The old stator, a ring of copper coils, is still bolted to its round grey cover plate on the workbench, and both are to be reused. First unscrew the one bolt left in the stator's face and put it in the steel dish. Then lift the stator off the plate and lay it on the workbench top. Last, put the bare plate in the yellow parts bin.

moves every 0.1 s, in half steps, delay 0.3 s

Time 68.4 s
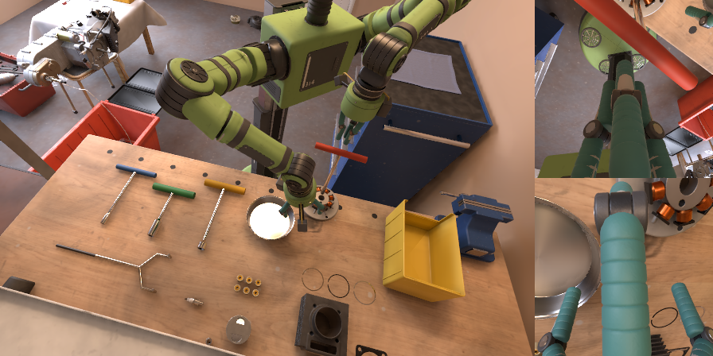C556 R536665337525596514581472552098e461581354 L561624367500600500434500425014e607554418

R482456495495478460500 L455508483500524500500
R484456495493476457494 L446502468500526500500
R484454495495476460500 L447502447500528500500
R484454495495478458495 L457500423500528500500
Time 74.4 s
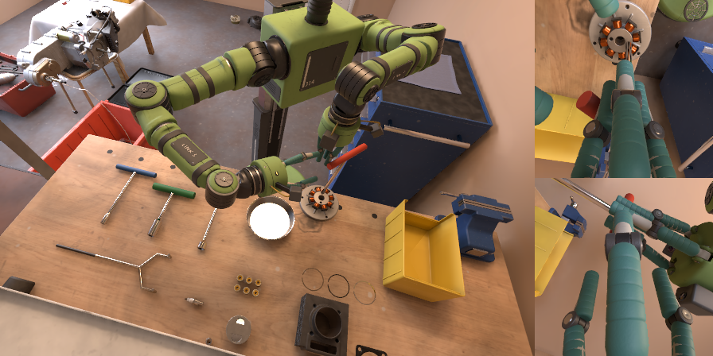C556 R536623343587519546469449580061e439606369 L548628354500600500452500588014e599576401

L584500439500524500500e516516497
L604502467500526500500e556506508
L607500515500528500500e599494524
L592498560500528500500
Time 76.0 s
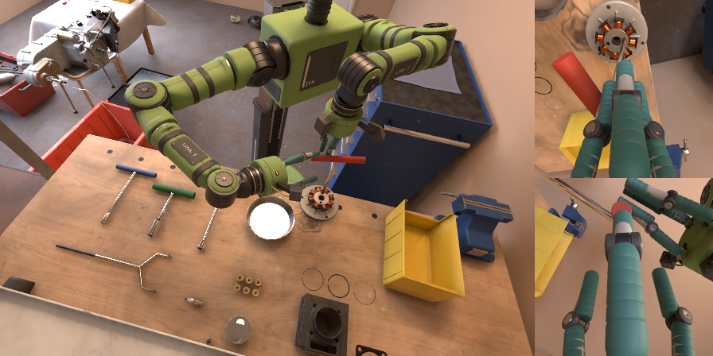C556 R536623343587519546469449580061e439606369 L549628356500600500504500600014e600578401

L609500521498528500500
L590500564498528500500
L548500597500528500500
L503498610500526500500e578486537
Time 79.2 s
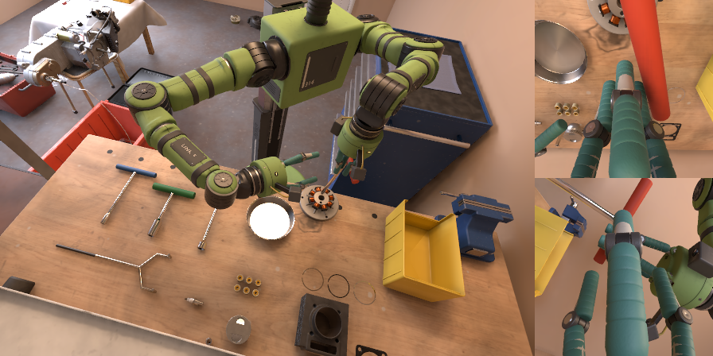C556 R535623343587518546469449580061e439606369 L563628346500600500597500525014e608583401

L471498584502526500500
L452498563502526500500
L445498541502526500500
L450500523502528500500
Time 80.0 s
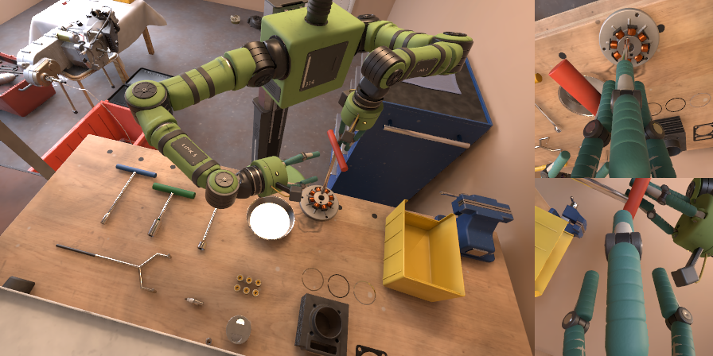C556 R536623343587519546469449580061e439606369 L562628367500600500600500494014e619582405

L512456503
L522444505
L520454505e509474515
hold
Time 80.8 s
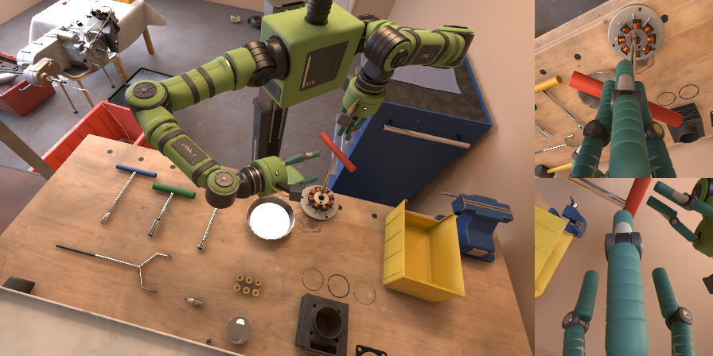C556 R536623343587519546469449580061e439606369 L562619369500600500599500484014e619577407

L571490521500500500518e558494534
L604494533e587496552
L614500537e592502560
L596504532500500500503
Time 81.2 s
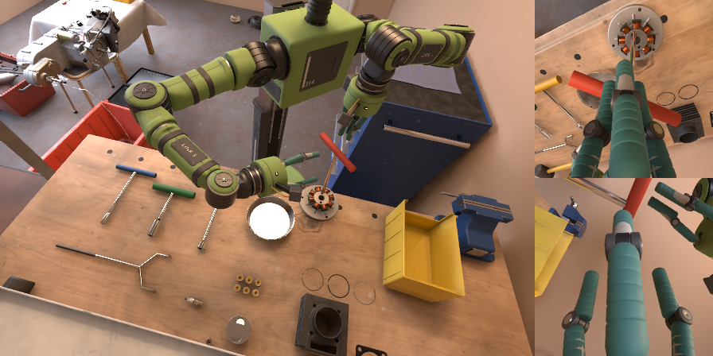C556 R535623343587518546469449580061e439606369 L564618369500600500599500484025e623577409

L571506525
L537504512
L516502505
hold
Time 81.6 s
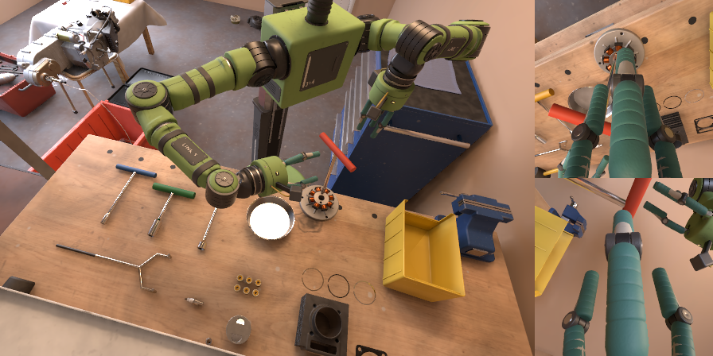C556 R536623343587519546469449580061e439606369 L582618375499600499599501484035e636578418

hold
hold
hold
R507502508498500498500 L500500500
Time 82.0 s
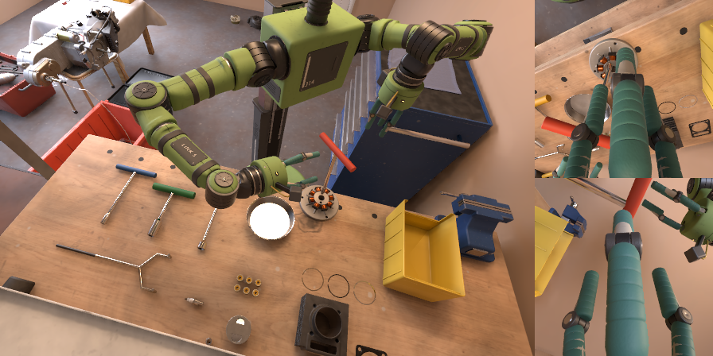C556 R536623343587519546469449580061e439606369 L585618376500600500599500484035e638579419

R519506519496500496500
R538510537493500492500
R553514550491500489500
R561516554491500491500
R563516548492502493500
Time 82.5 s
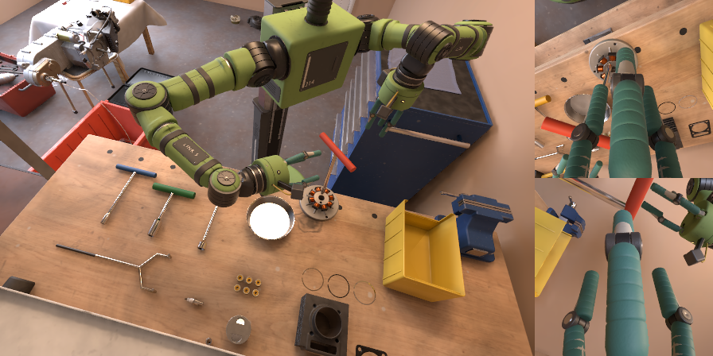C556 R538624346587517545468452581061e439607369 L585618376500600500599500484035e638579419

R560512540e528450472
R554512532e528452472
R543508523e526464476
R531506516e523476479
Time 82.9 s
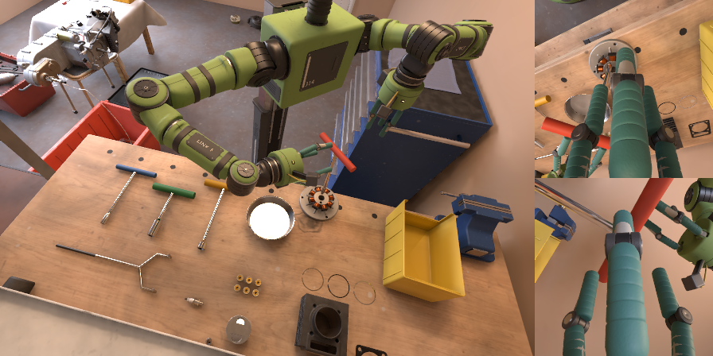C556 R549626354588516544466457583061e441601366 L585618376500600500599500484035e638579419

R517504509e513486489
R508502505e506494494
Re502500498
R500500500500500500460
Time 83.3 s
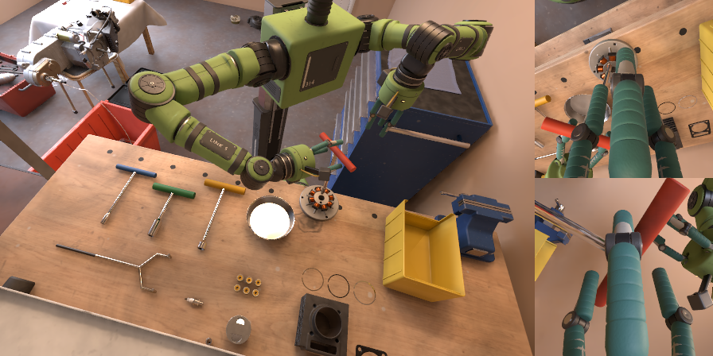C556 R555627357588516544466457584061e445596363 L585618376500600500599500484035e638578419

R500500500500500500460
R500500500500500500460
R500500500500500500460
R500496500500500498473
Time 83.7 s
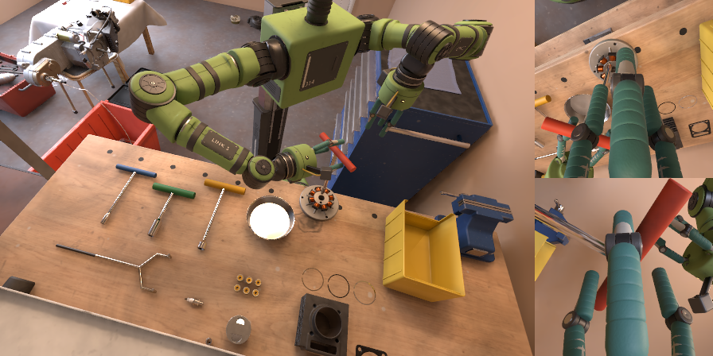C556 R555627358588516544466457584047e446595362 L585618376500600500599500484035e638578419

hold
hold
hold
hold
R504496498502500500500
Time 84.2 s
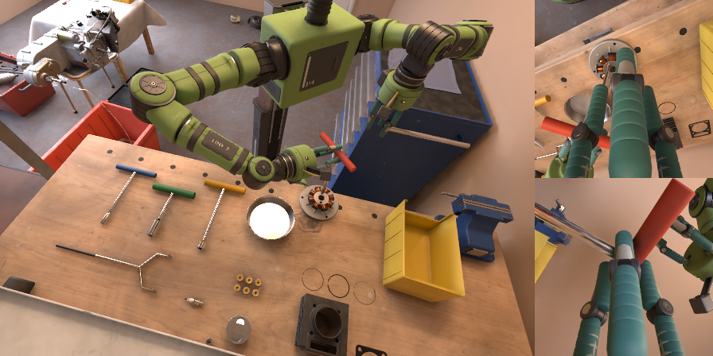C556 R555628357588516544466457584026e446595362 L585618376500600500599500484035e638578419

R508496495504500504500
R513494489507500508500
R517490487509500509500
R515480489507500508500
R510468493
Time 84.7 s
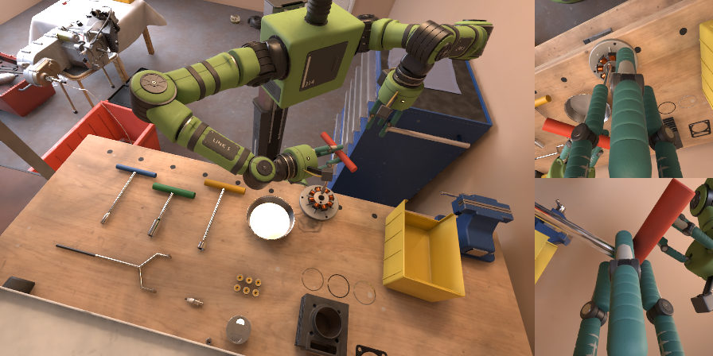C556 R556627356588517544467455583026e447593361 L585618376500600500599500484035e638578419

R504450498
R500440500
R500446502
R500458500
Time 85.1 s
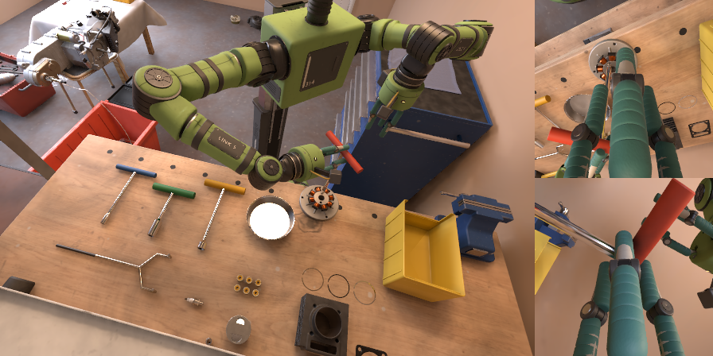C556 R558622355587519545469451581026e449589360 L585618376500600500599500484035e638578419

R500476500
hold
hold
hold
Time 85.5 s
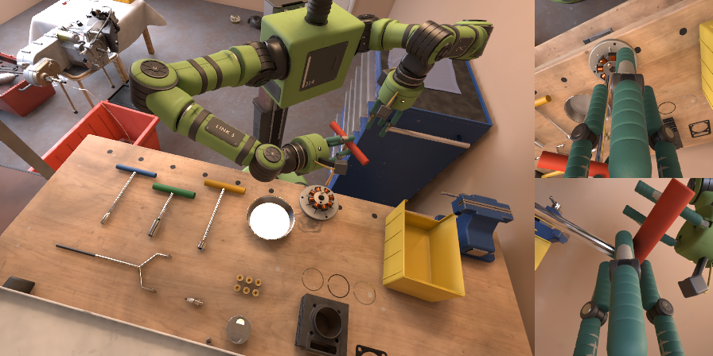C556 R558614355587519545469451581026e448587362 L585618376500600500599500484035e638578419

R501498508496498502500
R505500518490496505500
R508504535481492513500
R509510545473490518500
R503520540466492524500
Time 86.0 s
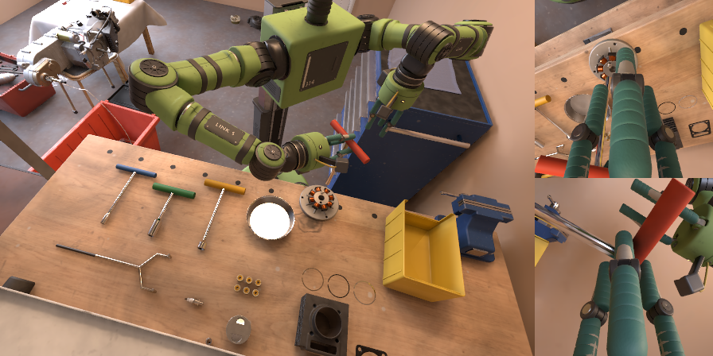C556 R558614356587521545469452582026e449587362 L585618376500600500599500484035e638578419

R496526530462498526500
R483532509462504526500
R473536490462510526500
R462540467462516526500
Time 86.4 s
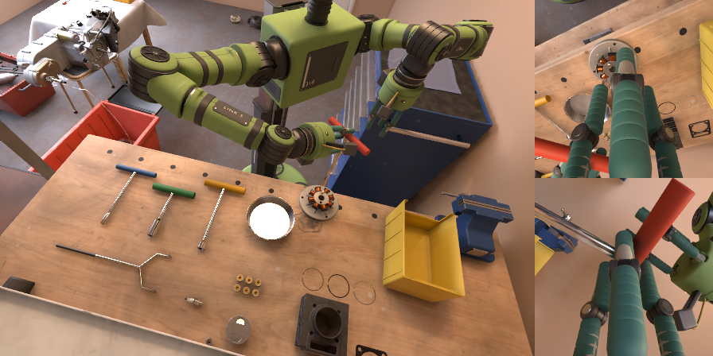C556 R559618363580542542471466589026e450579364 L586618376500600500599500484035e638578419

R453540453462520526500e497440550
R444538438464524524500e496440556
R436534430464526524500e498442558
R427530421467528522500e498448558
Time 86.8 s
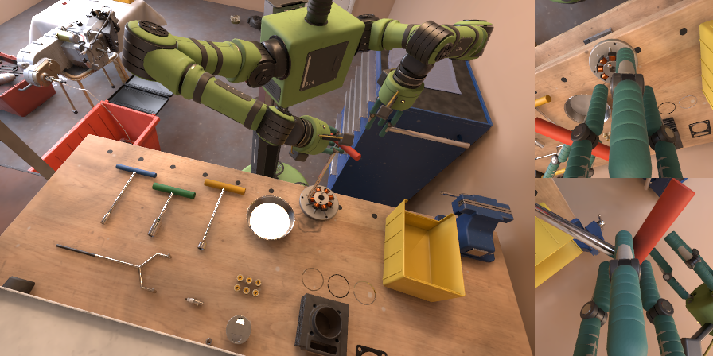C556 R554624359576559526482481596026e449570371 L585618376500600500599500484035e638578419

R419526415467530522500e502450558
R412524410469532520500
R406522408469532520500
R398520407469532520500
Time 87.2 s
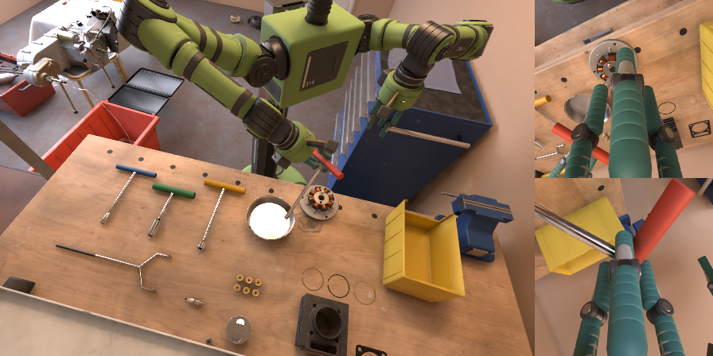C556 R542629346570571502499499600026e448561380 L585618376500600500599500484035e638578419

R392520409469532522500
R383518412471532522500 L494504496500504500500
R379516416473532522500 L489510491500508500500
R375516422475532522500 L477520482500516500500
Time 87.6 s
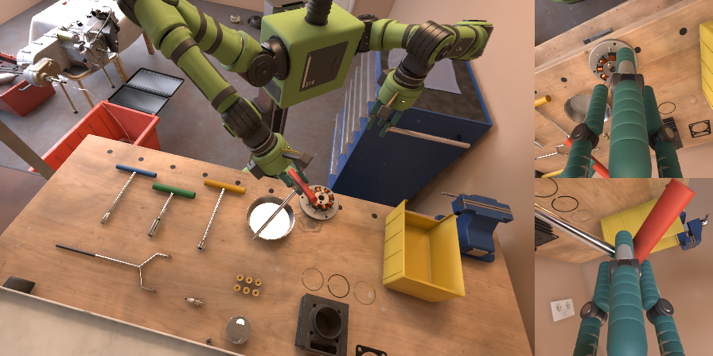C556 R526633331560577476516517597026e449556388 L585618376500600500599500484035e638579419

R371516426475530522500 L466530474500524500500
R368518433477530523500 L452542463500534500500
R364518439476528525500 L441552454500540500500
R361518447478526525500 L435558448500546500500e441528450
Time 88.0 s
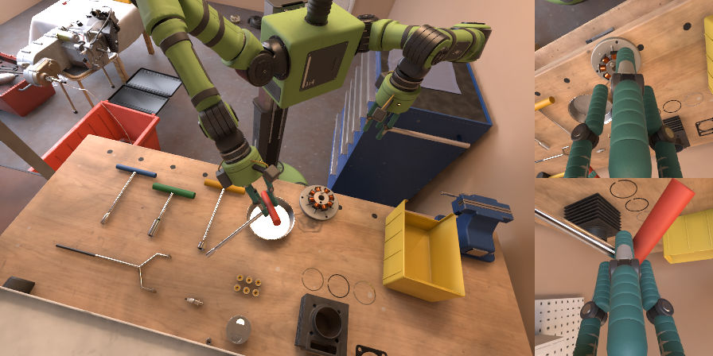C556 R505636318544578455530535589026e451551392 L582621373500600500597500476035e636580416

R361518455480524527500 L431560447500548500500
R358516461482524527500 L433562448500548500500
R356518469482522529500 L435566452498546500500
R353518475484520529500 L445572458498538500500
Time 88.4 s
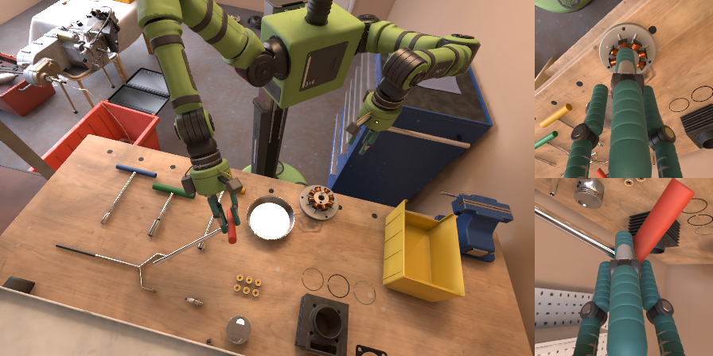C556 R482639308526575440537550578026e454549392 L572630365500600501588500453035e626585408

R353518483484518531500 L454582465498532500500
R352518490486518533500 L469592476498522500500
R352518496488516535500e508512466 L481598487498514502500e487548489
R353518505490514535500e500518468 L492594495
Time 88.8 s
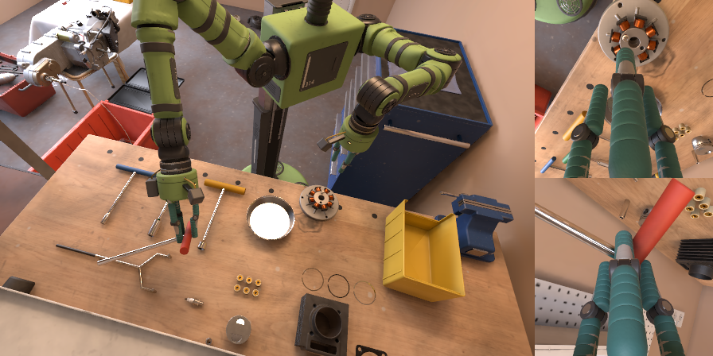C556 R455643303503571430537564567026e456549389 L561644357500600501573500432035e616592401

R353518511490510535500e492524469 L498582498
R354518521492508538500e488526469 L500560500500500500500
R356518527495504540500e484530471 L500540500
R360518533497500542500e479534477 L500522502
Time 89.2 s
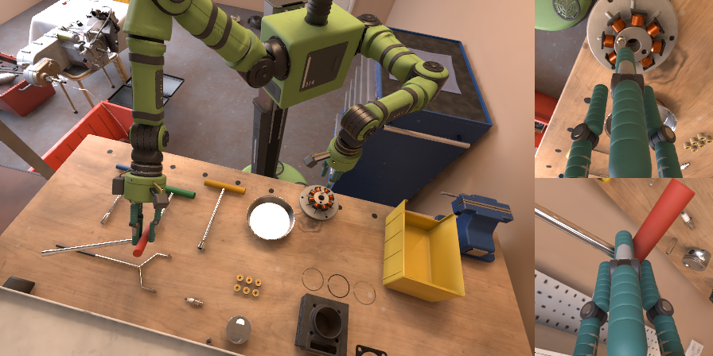C556 R433646303486566426529574561026e456552384 L560658356500600500570500429035e615600399

R361518541499496542500e475538480
R369518548503492542500e471542486
R374518554507488541500
R384518561511484541500
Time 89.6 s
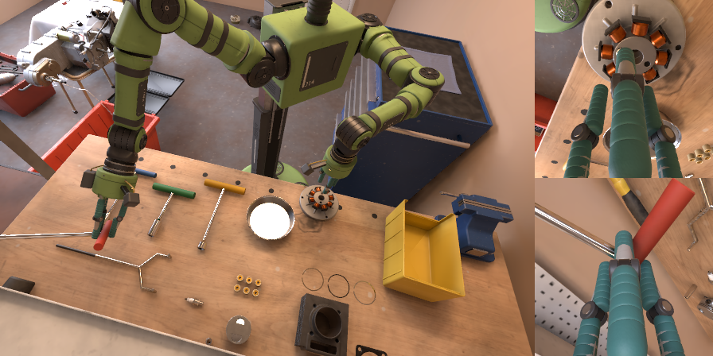C556 R409649308472559425511580559026e452557380 L560663356500600500570500429035e614603399

R392520565514480539500
R405522570518476537500
R419524571522474531500
R431524574524472528500
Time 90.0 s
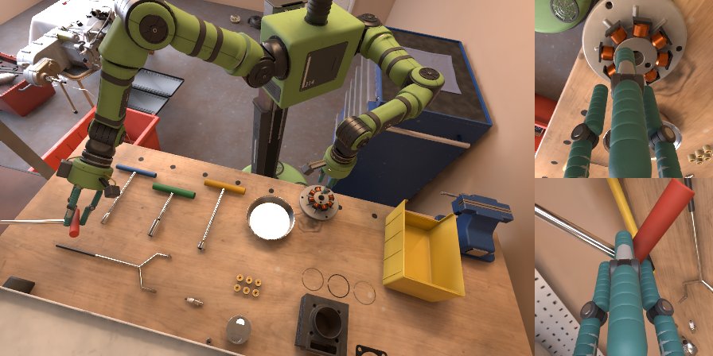C556 R389653318465556425487577563026e446564380 L560663356500600500570500429035e615603399

R441526576529470524500
R451526581531470520500
R461528582533470516500
R469528584535470510500
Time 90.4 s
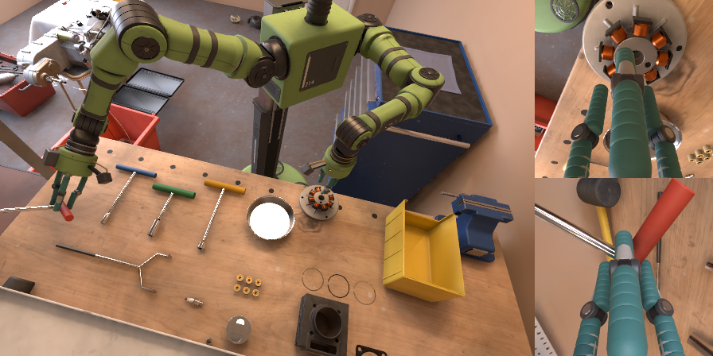C556 R375658332468562428461561569026e442571379 L560663356500600500570500429035e615603399

R474528587538470508500
R478528589540472505500
R482526591540474503500 L500500500
R486522593540476499500
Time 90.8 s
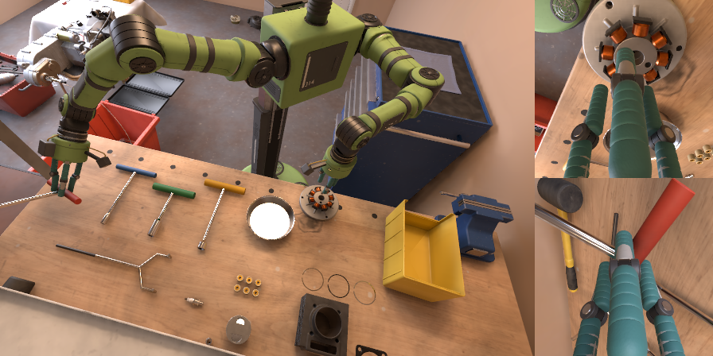C556 R370662344475572435447546571026e439577378 L560663356500600500570500429035e614603399

R488518595540478495500
R492516598543482493500
R494516600543482493500
R494516598543484493500
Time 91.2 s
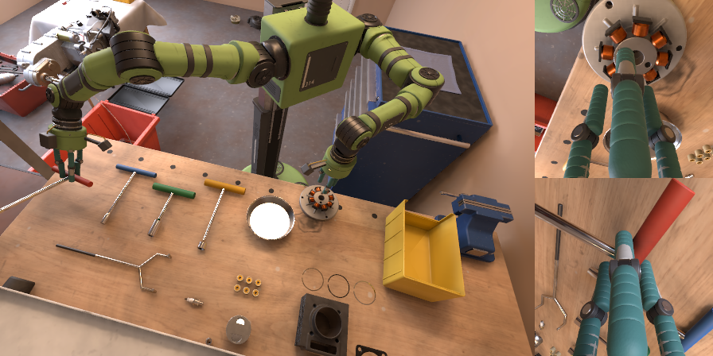C556 R368666359484586451436529571026e437584377 L560663356500600500570500429035e614603399

R494514592541484493500
R495510574533488492500e490548501
R497506554524490496500e494540498
R498502532
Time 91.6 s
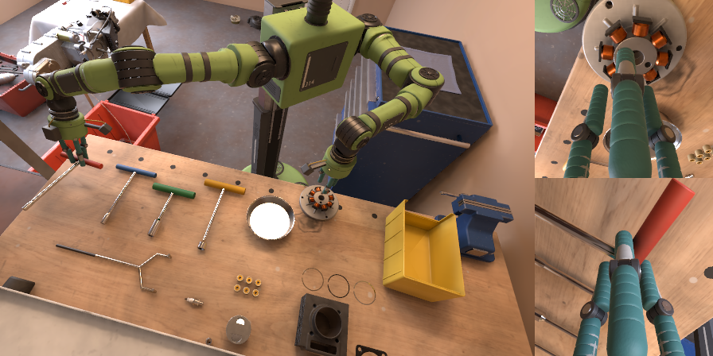C556 R366669376493596473430515570026e435591377 L560663356500600500570500429035e614603399

R501500514
hold
R502498502500500500500
R500498500
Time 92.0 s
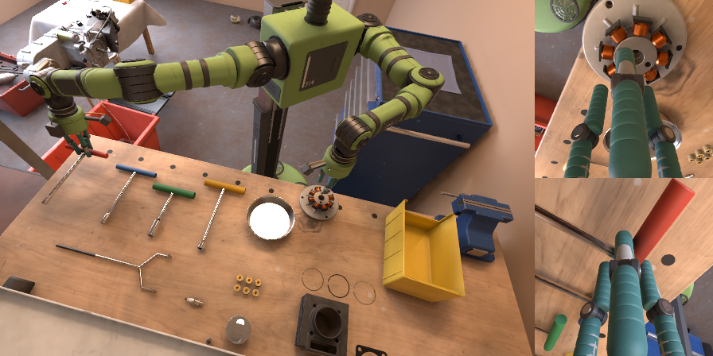C556 R366670383496598483427509568026e434596377 L560663356500600500570500429035e614603399

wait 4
L502500502
hold
hold
hold
